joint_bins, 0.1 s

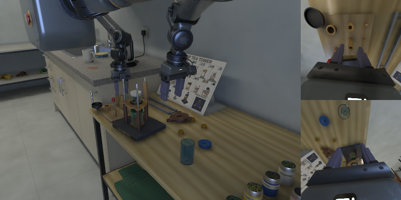R joints 107 69 -122 140 -66 -3 62, 294 -258 1009, -2 17 -98, -100 -8 1, 58. L joints 86 43 -124 122 -59 -21 64, 320 212 875, 0 0 -100, 98 -17 0, 41. Torso joints 499. Base. Camera -192 -880 1312, 50 78 -38, 84 -55 -2

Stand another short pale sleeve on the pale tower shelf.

128 128 128 128 128 128 128 158 123 126 127 123 132 126 125 113 128 128 128 128
